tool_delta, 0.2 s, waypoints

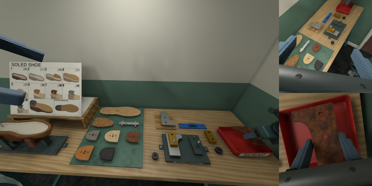R 555 462 329, 1 91 42, 100 -1 1, 52. L -188 65 170, 71 56 42, 35 23 -91, 110. Base. Camera 531, 0 54 84, 100 0 0

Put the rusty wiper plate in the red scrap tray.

R498502504499500500490 L499500499 B500500500
